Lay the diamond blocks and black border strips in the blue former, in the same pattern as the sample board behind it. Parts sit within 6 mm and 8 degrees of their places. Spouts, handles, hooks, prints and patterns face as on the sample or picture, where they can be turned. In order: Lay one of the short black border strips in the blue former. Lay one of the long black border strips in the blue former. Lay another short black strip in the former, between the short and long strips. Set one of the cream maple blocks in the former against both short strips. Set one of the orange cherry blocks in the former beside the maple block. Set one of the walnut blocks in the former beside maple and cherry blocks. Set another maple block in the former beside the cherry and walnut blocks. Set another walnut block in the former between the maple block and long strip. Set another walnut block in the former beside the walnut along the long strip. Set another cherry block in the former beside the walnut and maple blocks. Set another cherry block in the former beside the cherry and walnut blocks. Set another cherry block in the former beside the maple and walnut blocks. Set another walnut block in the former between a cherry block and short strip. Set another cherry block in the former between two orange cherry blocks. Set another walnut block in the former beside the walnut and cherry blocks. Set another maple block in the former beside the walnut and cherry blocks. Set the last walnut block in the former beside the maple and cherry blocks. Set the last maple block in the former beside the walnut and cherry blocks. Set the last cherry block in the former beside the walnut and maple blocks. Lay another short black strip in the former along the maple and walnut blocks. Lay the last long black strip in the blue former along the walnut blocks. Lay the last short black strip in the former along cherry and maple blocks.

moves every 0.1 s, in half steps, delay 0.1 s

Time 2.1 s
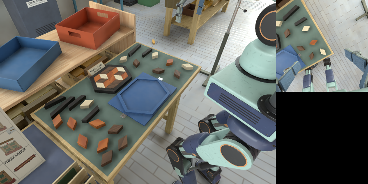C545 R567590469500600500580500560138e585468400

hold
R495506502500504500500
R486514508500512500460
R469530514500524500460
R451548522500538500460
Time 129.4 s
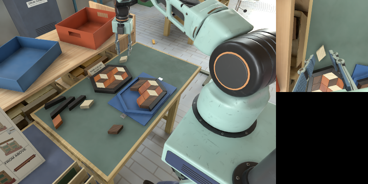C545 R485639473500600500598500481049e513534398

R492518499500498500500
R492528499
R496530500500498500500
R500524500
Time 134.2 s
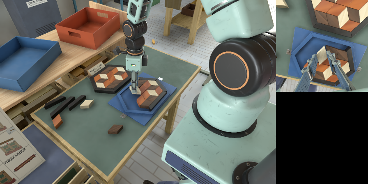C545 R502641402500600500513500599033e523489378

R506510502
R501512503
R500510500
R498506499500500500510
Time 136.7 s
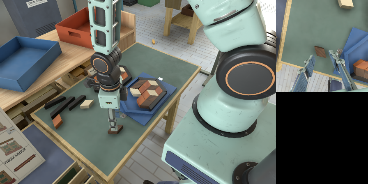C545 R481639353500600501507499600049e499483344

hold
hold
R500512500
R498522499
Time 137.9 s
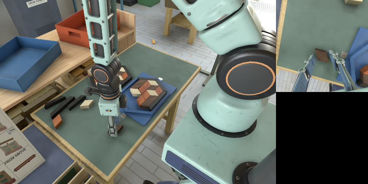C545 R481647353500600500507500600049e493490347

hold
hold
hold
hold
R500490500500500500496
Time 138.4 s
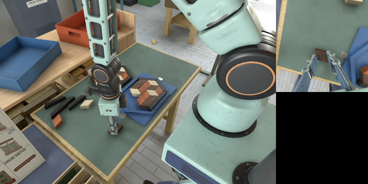C545 R481647353500600500507500600033e493490347

R500478500
R503460508
R508450518
R516458536
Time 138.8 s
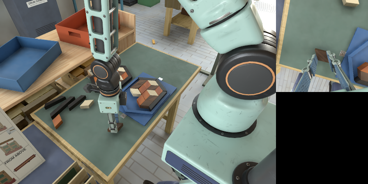C545 R481641354500600501507500600033e499484346

R526472557500502500500
R536486580498504499500
R541496595500504500500
R545502601500504500500
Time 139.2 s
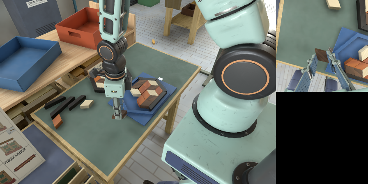C545 R488635367500600499509501600033e510481357

R545506601502506501500
R539508588
R534512573503504499500
R523510552
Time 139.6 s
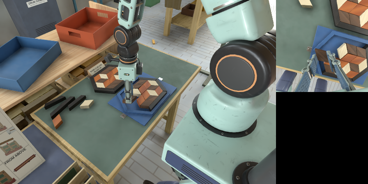C545 R497637388499600500512500599033e519484370

R512506530
R505502515500500500500
hold
R500500500
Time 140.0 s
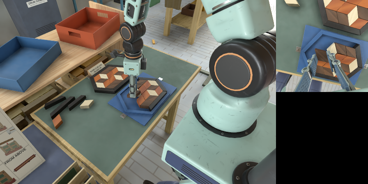C545 R500638393500600500513500599033e520485373

hold
hold
R500504500
R500508500
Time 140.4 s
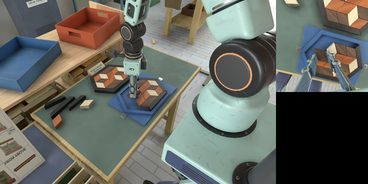C545 R500638393500600500513500599033e520485373

R499512502
R502514501
R504512501
R507510503
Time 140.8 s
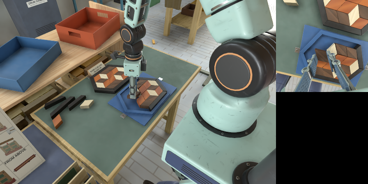C545 R500641394500600500513500599033e519487374

R507510505
R504512501
R500510500
R498506499500502500510
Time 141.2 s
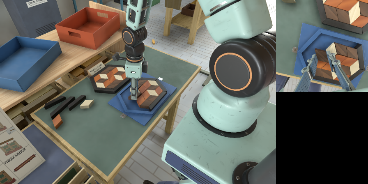C545 R501643394500600500513500599033e519489376

R498502499500502500506
hold
hold
hold
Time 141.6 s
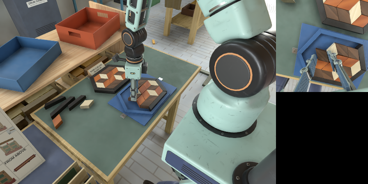C545 R501644394500600500514500599039e518489376

hold
R498490499500498500500
R490482498500498500511
R472478496500496500500
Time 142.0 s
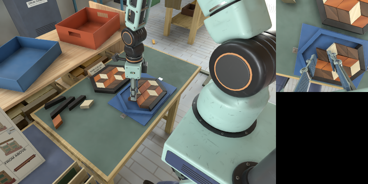C545 R500642394500600500513500599039e519488375

R449480493500494500500
R423488488500492500500
R402496487500490500500
R391500484500488500500
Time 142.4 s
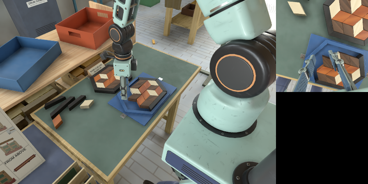C545 R485639392500600500507500600050e512488370

R386500485500488500500
R386500485500488500500
R389502483500488500500
R401502486501488503500
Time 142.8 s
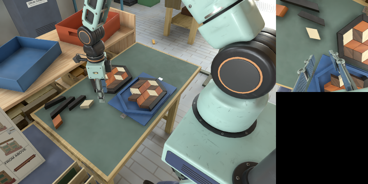C545 R460639388501600500498500600050e500495366

R419500488501490503500
R443498491
R465500495499498502500
R485500499499498502500
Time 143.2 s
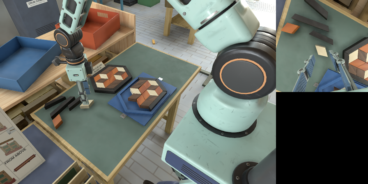C545 R447639386500600500493500600050e495499364

hold
hold
hold
hold
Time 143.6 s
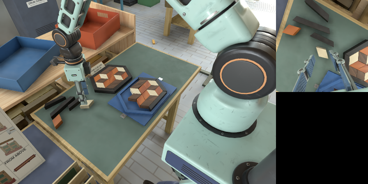C545 R446639386500600500493500600050e495499364

R500510500
R499520502
R501530503500498500500
R502532501
R503526499
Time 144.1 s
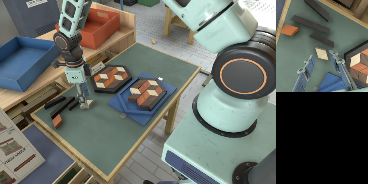C545 R446643386500600500492500600050e493503365

R498514499
R498506499
R500502500
hold
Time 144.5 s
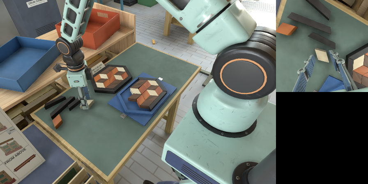C545 R446646386500600500492500600050e492504366

R500500500500500500480
hold
hold
hold
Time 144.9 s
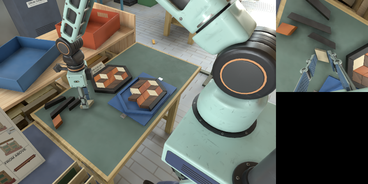C545 R446646386500600500492500600033e492504366

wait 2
R500490500500500500496
R502478501
R506462502500504500500
R513452501500510500500
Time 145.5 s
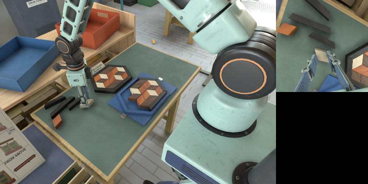C545 R447643386500600500492500600033e494501365

R532456499501522498500
R554470499501536498500
R578488497498552499500
R593496497498564499500
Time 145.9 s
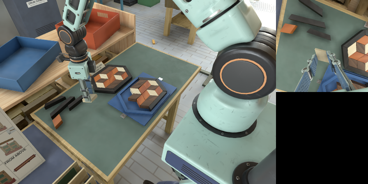C545 R455635386500600500513500599033e500492362

R603500498501570498500
R608500498501574498500
R610502497499576497500
R608504498498572499500
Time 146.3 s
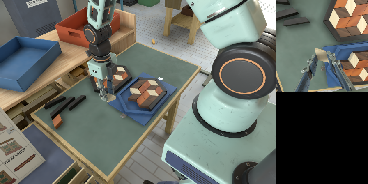C545 R478635385499600500563500578033e507485361

R591508498498562499500
R577510499499552497500
R552510498499536497500
R533506498501522498500
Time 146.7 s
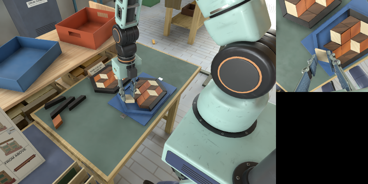C545 R497637385500600500590500544033e512484364

R515502499501510498500
hold
hold
hold
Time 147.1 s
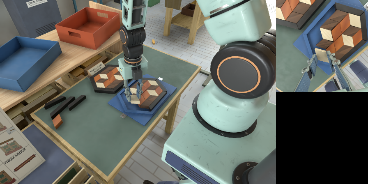C545 R499638385500600500593500537033e512484364

R498506499
R496510499
R496512499
R498514499
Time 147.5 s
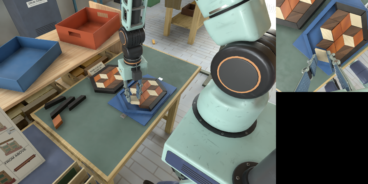C545 R499639385500600500593500538033e511485365

R501512503
R502510505
R502512505
R503512503
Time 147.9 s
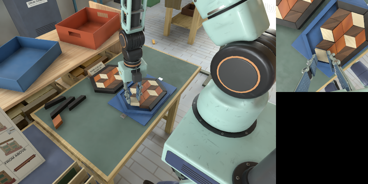C545 R499642385500600500593500538033e511487367

R501508503
R498504499500500500510
R498502499500500500506
hold
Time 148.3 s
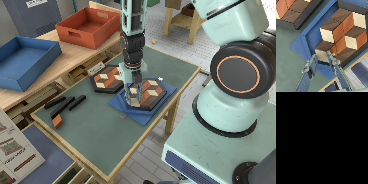C545 R499643386500600500593500538037e510488368

hold
hold
hold
R498492499
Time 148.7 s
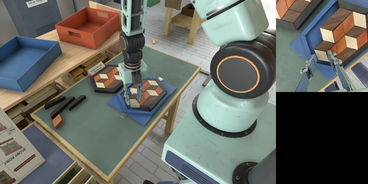C545 R499643386500600500593500538039e510488368

R491482496500500500511
R473478492500498500500
R452480486
R427488479500496500500
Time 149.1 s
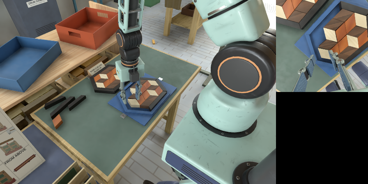C545 R494639384500600500592500539050e508486363

R406496473500494500500
R392502468500492500500
R384502467500492500500
R384500467500492500500
